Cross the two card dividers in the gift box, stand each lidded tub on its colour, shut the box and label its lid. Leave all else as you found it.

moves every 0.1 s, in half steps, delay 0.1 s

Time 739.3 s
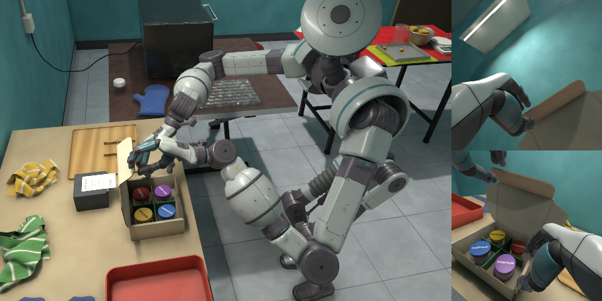C539 R451737519508595469409494458060t520518654i530598655m506598655e493699660 L447691471419552471550585515026t522465653i530419655m506418654e584751438

R452452547477522492500t501511500i500490500m500489500 L533510449531506483500
R444454550471524492500t501512500i500489500m500489500 L526516444536506483500
R441456551469526491500t500510500i500490500m500494500e527502548 L523520440536504483500
R440456549470526489500t500504500i500495500m500494500 L523524440537504483500
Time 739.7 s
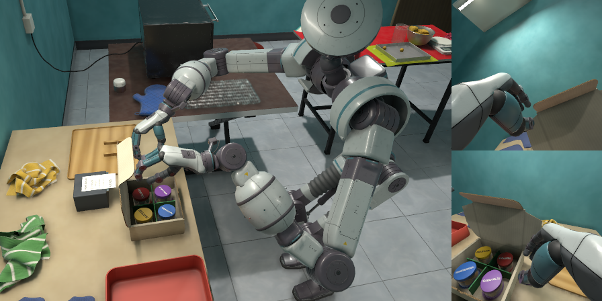C539 R441727527507587451404494474035t522531654i530585655m506585655e497699669 L453694461425565488560574530026t522465653i530419654m506418654e592745429

R435456540472526490500t500500499i500499499m500499499 L523524440537506483500
R430464531472526490500t500507498i500495499m500495499 L523524440537506485500e548474464
R428468517472526490500t500502500i500498500m499498500 L519524441537506485500
R424472509472526490500t500504499i500499500m500499500 L513524443537504483500i500501500m500501500
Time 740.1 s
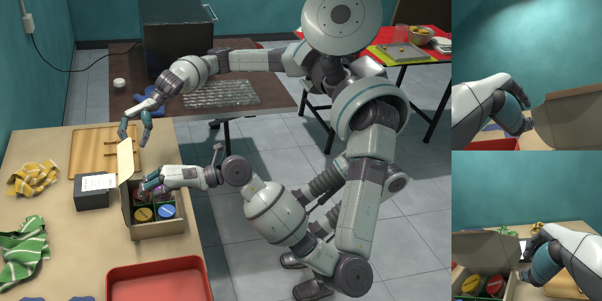C539 R428717534503575434400498493024t522536653i530580654m506581654e501700675 L459699450433573509569557545026t522465653i530419654m506418654e601741422

R436478503475522492500t501509498i500495499m500497499e496516483 L498524449537504483500t500499500m499500500
R449482502481518494500t500499500i500501500m500501500e497510488 L479524456537506483500t500495499i500503499m500501500
R469488502488512497500m500501500e497504492 L459522463537506483500t500501500i500499500m500499500
Ri500503501 L446522468537506485500t500497500i500502500m500501500
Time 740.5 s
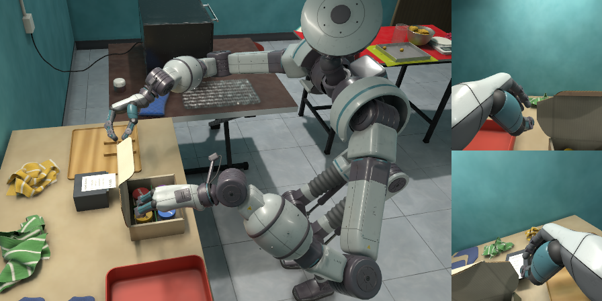C539 R415712534497564423400504507019t522540652i530578654m506579654e500703672 L457704440442575532576535555022t522462652i530421654m506419654e605737418

R498500499 L440522472537504485500t500494498i500504499m500503499
L443522471535504484500t501491498i500506499
L444520472535504484500t500503501i500498501m500499501
L449520472531504487500m500499501
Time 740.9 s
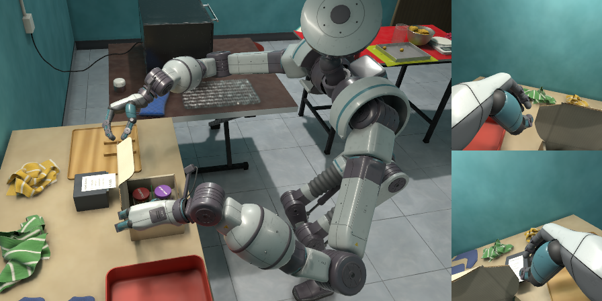C539 R414712534496563422400504509025t521536653i530580655m506581654e500703672 L446708435452570554581511558013t522457651i530425653m506421653e594735419

L458516480524502490500
L473512486516502494500
R500500500 L487506495508500497500
Lt500501500
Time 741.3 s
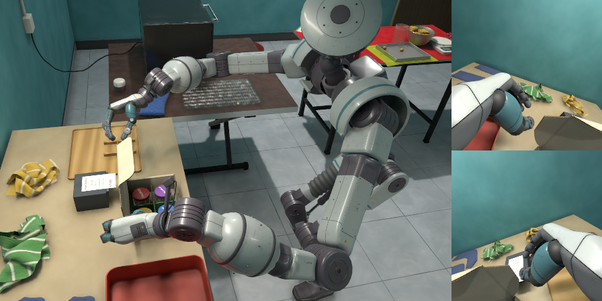C539 R414712534496563422400504509025t521536653i530580655m506581654e500703672 L439711432458563566583496556023t522463653i530420655m506420654e584734422

hold
hold
hold
hold
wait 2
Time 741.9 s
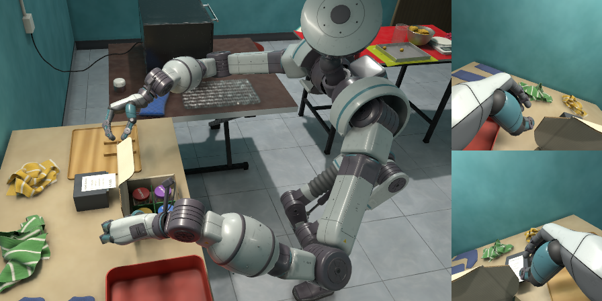C539 R414712534496563422400504509025t521536653i530580655m506581654e500703672 L439711432458563565582496557024t521464653i530420655m506420654e584734422

hold
L502500501
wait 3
R503500493 L501500507
R506500485499502502500 L502500516
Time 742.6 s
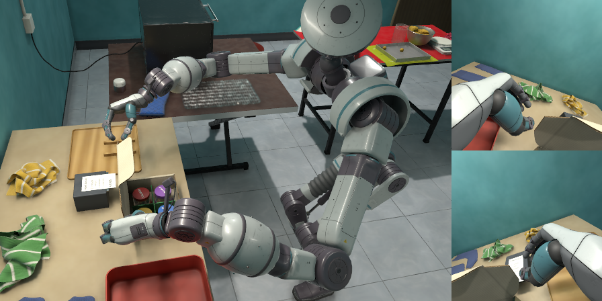C539 R414712534496563422400504509025t521536653i530580655m506581654e500703672 L439711432457563565582496557024t521464653i530420655m506420654e584734422

R512500472 L502500527
R514500462499502502500 L500500535
R513500458500502500500 L496500540499498502500
R511502459 L494500541
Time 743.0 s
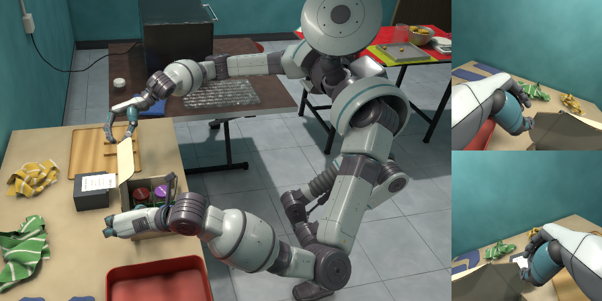C539 R417712528494562422401503510025t521536653i530580655m506581654e499705668 L439711438457563565582497557024t521464653i530420655m506420654e584735423

R509500463 L491500537
R508500466t500502500i500498500m500499500e489502476 L492500534t500498500i500503500m500502500
R506500474t500505500i500495500m500496500e493500482 L494500526t500495500i500506500m500505500
R504500484i500495500e496500490 L496500516
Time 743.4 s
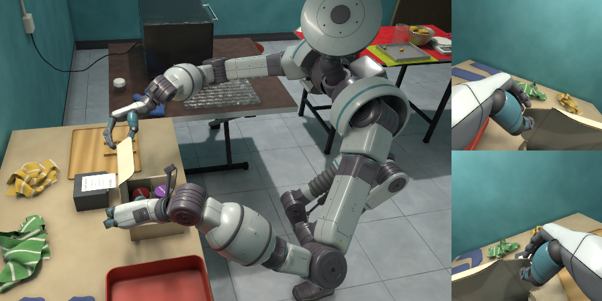C539 R418712521494563422401503510023t521537653i530579655m506580654e497707662 L437711445456563565582497558022t522463653i530422655m506421654e582737425

R503500493t500504500i500495500m500496500 Lt500496500i500506500m500505500
Rt500503500i500495500m500496500 Lt500496500i500506500m500505500
Rt500503500i500495500m500496500 L500500500t500496500i500506500m500505500
Rt500503500i500494500m500496500 Lt500496500i500507500m500505500
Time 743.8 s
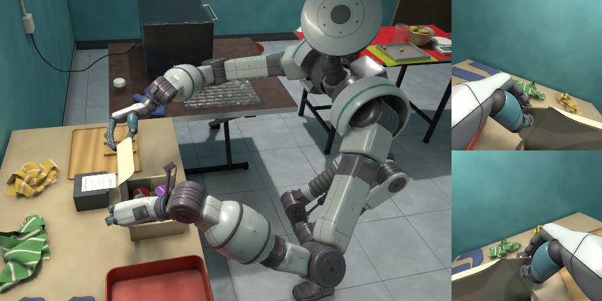C539 R419712519494563422401503510012t522542653i530573655m506575654e496707660 L437711447457563565582497558009t522458653i530429655m506427654e582737426

Rt500504500i500494500m500495500 Lt500496500i500506499m500505500
Rt500504500i500494500m500495500 Lt500496500m500502500
Rt500504500m500495500 Lt500497499i500503499m500501499
Rt500502499i500498499m500500499 Lt501492497i499505498m500502498
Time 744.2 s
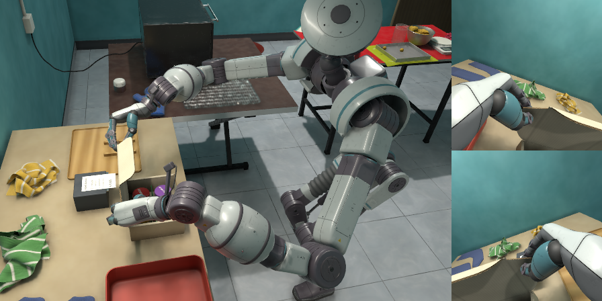C539 R419712519494563422401503510003t522545653i530566655m506570655e496707660 L437711447456563565582497558002t522455654i530435655m506431655e582737426

Rt500507497i500495497m500499498 Lt501487495i499509496m500504497
Rt501513496i500493497m500497498 Lm500505498
Rt501513496i500493497 Lt501487496
Ri499493497
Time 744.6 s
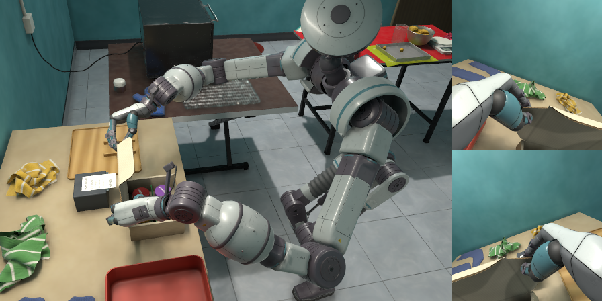C539 R419712519494563422401503510000t522547653i530565654m506570654e496707660 L437711447457562565582497557000t522454653i530436654m505431654e582737426

Rt501512496i499491497m500495498
hold
R500500500500504500500 L502498501500498500500
R502500501500508500500 L504498502500492500500
R506500500500514500500 L507498503500484500500
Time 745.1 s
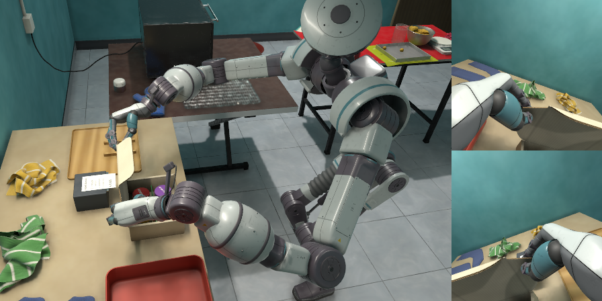C539 R419712519493563422401503511000t521547653i529564654m506569654e496707660 L437711447456563565582497558000t522453653i530436654m505431654e582737426

R511500500502522501500 L511498505500476500500
R515500500502530501500 L514498508500468500500
R518500499500534500500e495516470 L516498509498464499500
R519500497500534500500 L518498514498464499500
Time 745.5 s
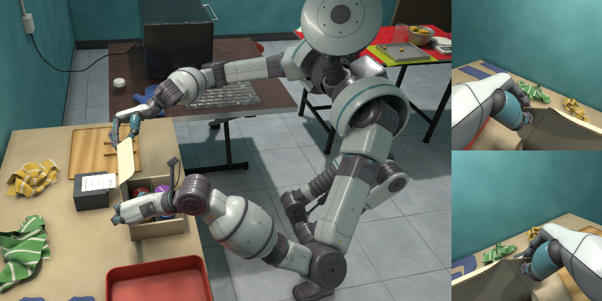C539 R420712519482563424403503525000t521546653i529564654m506570654e496710657 L439711448447563557572497570000t521453653i530436654m505431654e584741428

R522500494502536501500 L519498517498464499500
R526500489502536501500 L519498521500464500500i500508497m501507497
R530498485502536501500 L518498525500464500500e480520531
R533498479503536499500e483510432 L516498533498466499500
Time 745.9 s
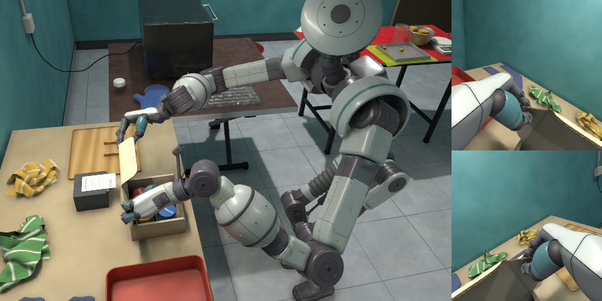C539 R424712520464563431412502548000t521547652i529564654m505571655e495714649 L442710449434563541551498586000t520453652i530436654m505429655e583746433

R535500474502534501500e483508423 L516498539498468499500
R535500469499528502500e488510425 L514500543500472500500
R534504467499522502500e493512434 L512502544499478502500
R531504468501514503500 L508502543498486504500t503490496i499511496m500503498
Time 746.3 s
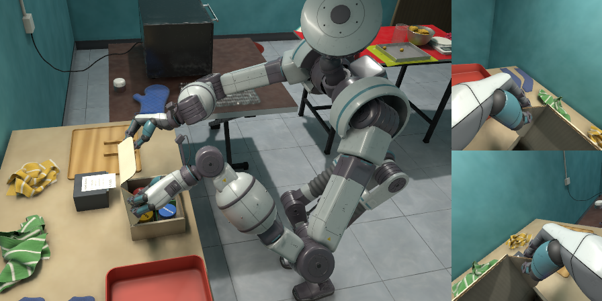C539 R429712517448563442426501567000t521548652i529567655m506568653e492717636 L445710455426563524530498595000t521452652i530434655m506432654e579750440

R528506469500508504500m500499500 L507504540498492504500
R523506471500504504500 L505506535499496502500
R517506475t500510497 L501504529499500502500
R510506481 L498504521t499489496
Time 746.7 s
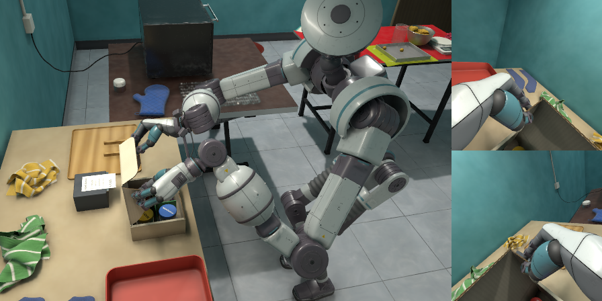C539 R434712512441560446432499574000t523548653i529570656m506566653e492719628 L447710461422561517521500598001t523454653i530431656m506435652e577753446

hold
Rt498509497i500483494 L496504514
hold
hold
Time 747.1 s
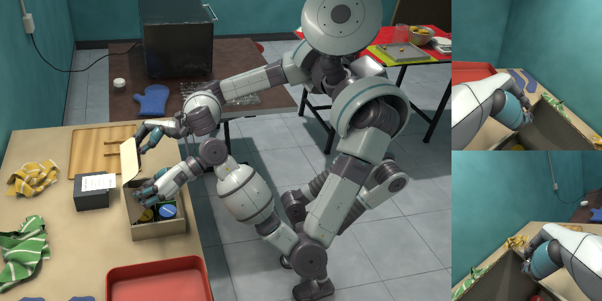C539 R435712512440560447433499574002t524548653i530572657m506566653e492719626 L447710462422560516520500598001t524453653i530429656m506435652e577754447

hold
R509510489499494502500t497507498i499484495 L501506513499506502500t497492498i500515495m500500501
R518514493498494504500t496505498i499485495m500501500 L511510515498506504500t497494498i500514495m500499501
R530520495499494508500t496505498i500486495e508512517 L523518518497506507500i500514496e540518493
R538528497497494512500t496504498e510516522 L530524521497506512500t496494498i500513496e557524494
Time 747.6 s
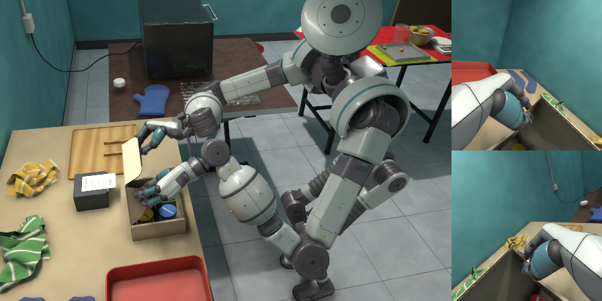C539 R437712512439558446433498574003t523547653i530573657m506566653e493720627 L449711462420559515520502598002t524454653i530429656m506435653e579755447

R544534499496494514500 L536530522496506514500t497495498m500499500e571528497
R546540500496494514500i499487496 L537536520496506516500e575530502
R541544500498494514500 L533542519496506516500i499513496e579530503
R539548499498496514500t498505498m500501500 L531546520496504516500e579528508
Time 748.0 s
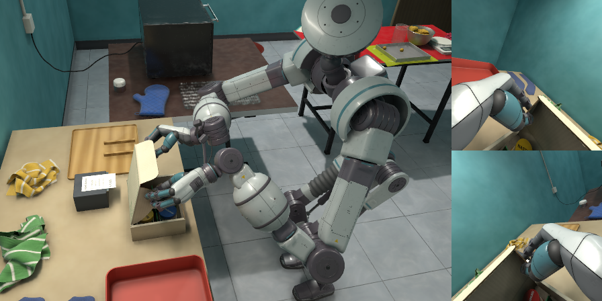C539 R445717514433549444433493574005t522545653i531573657m506567653e495724631 L458715465414549514520507598005t522457653i531429657m506434653e592760446

R535552500498496514500t498505499e534548517 L528548516496504514500e579524509
R533554499498496514500e546566515 L526552515496504514500e578524511
R529558499496496514500t499505499e555574514 L522556514496504514500e577522513
R524554499496496516500e557570515 L522554514496504516500t500493499
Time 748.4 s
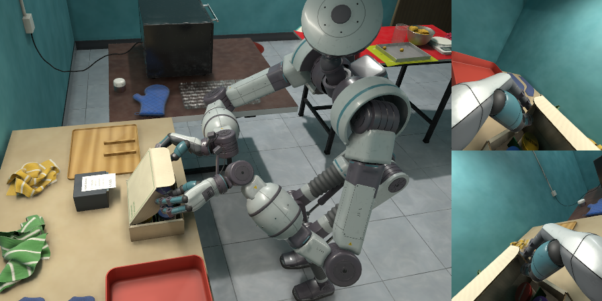C539 R452725516428540443434487574006t521544654i530573657m506568653e502733635 L464723467409539512519513597005t521457653i530428657m506434653e608766448

R522554500497496516500e558566516 L519554512495504513500
R517552501498496514500e557560513 L515552511495504511500
R512542498498496510500e541540511 L508542508496504509500
R508532497500496506500 L504532506498504506500
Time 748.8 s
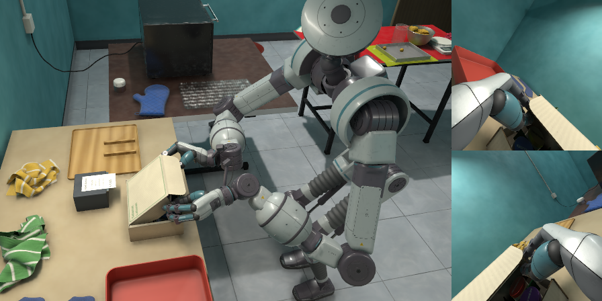C539 R456732517425531442436483575006t521544654i530572656m506568653e513746638 L468731468406531512518517597006t521457654i530428657m506434653e621769452

L500518506
R500510494
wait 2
L496506505t501497499i500506498
R500506496 Lt501500500i500501500
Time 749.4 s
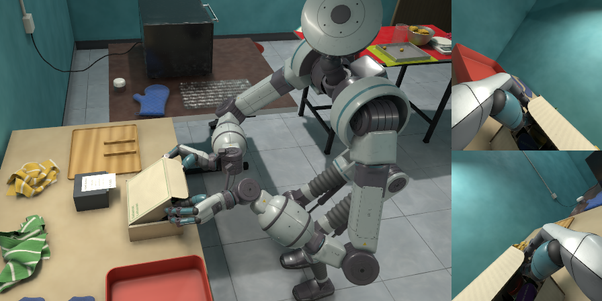C539 R457735518424527441436481575006t521544654i530571656m506568653e516749639 L469734468405528512518518597005t521457654i530429657m506434653e625771454

R498506499t501506498 L497504501t500501500i500499500m500499500
R497506501 L496502498
R497504503 L498502495t499501500i500500499m500498500
R498504504 L500500494t499502500m500498500
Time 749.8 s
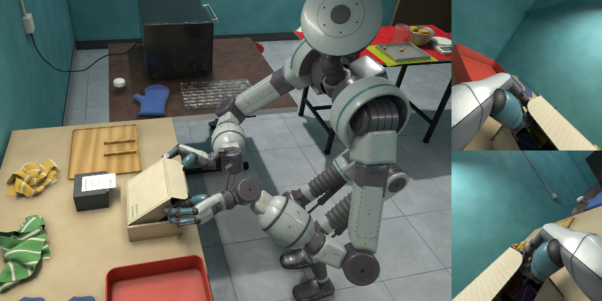C539 R456736518424528441436481574005t521544653i530570656m506568653e516749640 L469734467405528513518518597008t521458654i530426657m506433653e626770453

L506500496t500505500i500496499m500495500
R499502502 L513498499501500498500t500507499i499491498m500491501
R497502501501500498500 L528498501t501508499i499488497m500488501
L540498502501500498500t501504500i500494499e536490487
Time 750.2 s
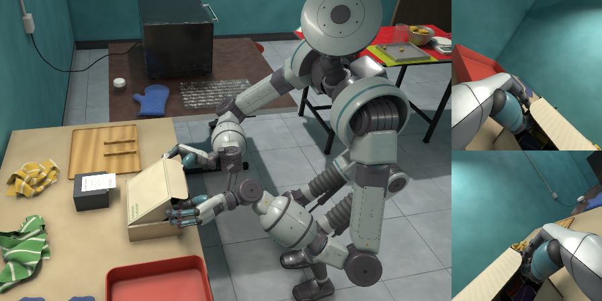C539 R456736519424528441435481574005t522543653i530568656m506568653e516749641 L471733467405529513519518597020t521463654i530420655m506426653e627770452

R500502500t501508498 L546496498500504496500i500499500m500495501e545480471
L546494489499508493500t500501500i500501501m500497501e548466453
L542490472499514487500t500504499i500497500m500494500e548438418
L535484458500522480500t500508500i500493500m500491500
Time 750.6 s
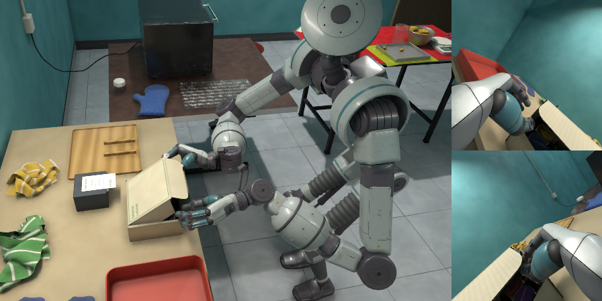C539 R456736519424529441435482574005t522543653i530568655m506568653e516749641 L481733466407533516523518596029t521467654i530416655m506418654e636766447

L517478451502526475500t500510500i500490500m500489500
L499474452501528472500t500511500i500489500m500489500
L475470457501530472500t500511500i500489500m500489500e478356373
L460468461499530471500t500512500i500489500m500489500e458356389
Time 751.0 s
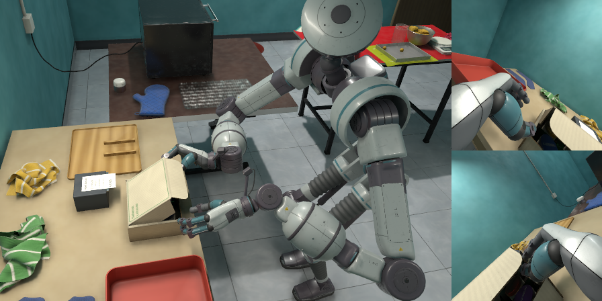C539 R456736519424529441436481574005t522543653i530568655m506568653e516749641 L484729457418547532542511590053t521478653i530405655m506405654e641744423

L448464463499530471500t500512500i500489500m500489500e445368409
L445464461501528472500t500512500i500489500m500489500e440398437
L445466466500528474500m500492500e437424460
L444468472500528474500e431446473
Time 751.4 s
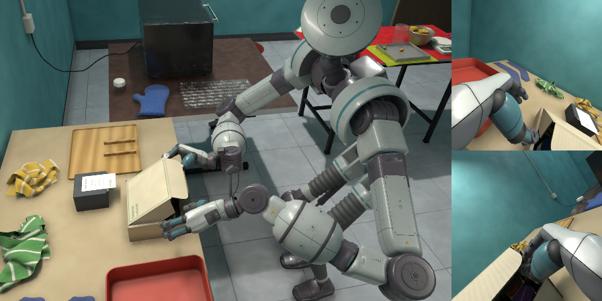C539 R456736519424529441436481574005t522543653i530568655m506568653e516749641 L474722450437561547560501580082t521493653i530391655m506391654e631719405

L443474485500528474500e419468487
L440482498500528474500e404488501
L435490516500528474500e391502512
L434494528500528474500
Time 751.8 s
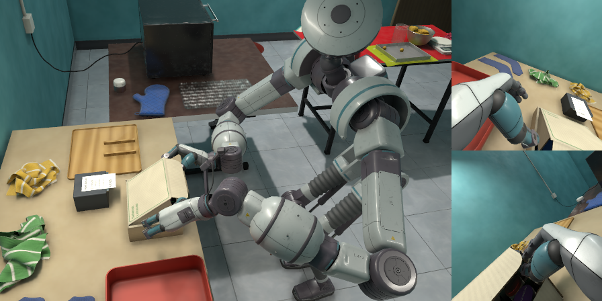C539 R456736519424529441436481574005t522543653i530568655m506568653e517749641 L464717448459570558574488566087t521496653i530389655m506388654e615712402

L433498535500528474500
L433498535500528474500
L433500535500528474500
L435500535498528473500
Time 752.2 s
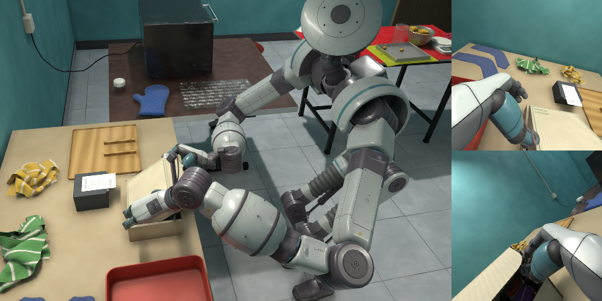C539 R456736519424529441436481574005t522543653i530568655m506568653e516749641 L451717455486575565582473550087t521496653i530389655m506388654e590713407

L438504539498528473500
L443510541500528474500
L453520545499528476500
L461530546499528476500
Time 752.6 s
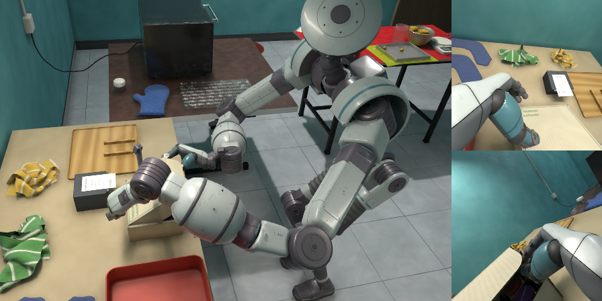C539 R456736519424529441436482574005t522543653i530568655m506568653e516749641 L441719463514574565584456532087t521496653i530389655m506388654e565709418

L464536550498528475500
L466538551498528473500
L467538551499526476500
L471536548499524476500
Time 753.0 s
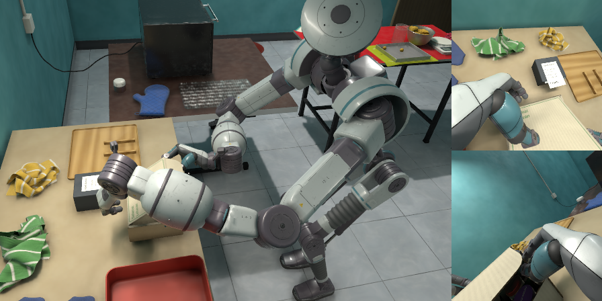C539 R456736519424529441436481574005t522543653i530568655m506568653e516749641 L434726473540569560579441515087t521496653i530389655m506388654e546705431

L477530538499520482500
L482520527498514488500
L491512511498508495500
hold
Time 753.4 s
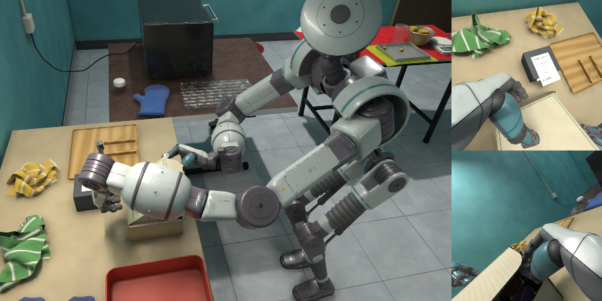C539 R456736519424529441436482574005t522543653i530568655m506568653e516749641 L431731480555563554573432505087t521496653i530389655m506388654e533701443

hold
hold
hold
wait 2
L504506502
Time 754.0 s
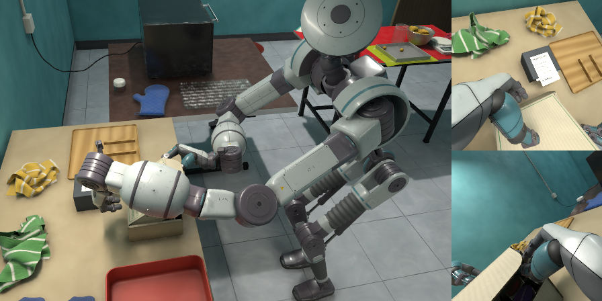C539 R456736519424529441436482574005t522543653i530568655m506568653e516749641 L431731480556564553573432505087t521496653i530389655m506388654e531700445

L507510505
L511516505499502502500
L513518505500502504500
L516520504500502504500
